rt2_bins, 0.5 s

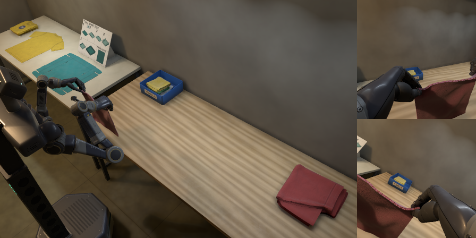R 462 -129 1119, 36 17 -92, 93 -1 36, 0, tips 16 38 125, 22 51 126, 5 49 125, -13 47 122, -28 49 109. L 463 118 1119, 27 -64 -71, -93 1 -37, 0, tips 15 -42 125, 20 -54 127, 3 -53 127, -12 -47 122, -28 -49 109. Base. Camera -203 -1403 2305, 50 52 -69, 67 -74 -6

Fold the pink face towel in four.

0 124 128 130 128 127 128 255 128 128 128 128 128 128 128 128 128 128 128 128 128 128 128 124 128 130 128 127 128 255 128 128 128 128 128 128 128 128 128 128 128 128 128 128 128 85 128 127
